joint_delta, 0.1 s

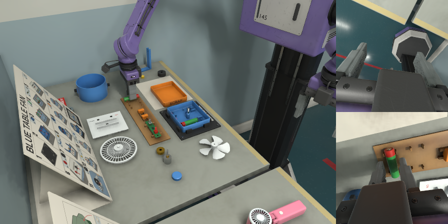R joints 105 30 32 71 -38 -59 -130, 587 -309 34, 0 0 -100, 24 97 0, 30. L joints 164 17 -9 123 -10 -46 16, 410 334 207, 0 0 -100, 0 -100 0, 94. Torso joints 785. Base. Camera 1068 515 668, -50 -61 -61, -77 63 0

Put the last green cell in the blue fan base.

R481494500487495515494500 B500500500
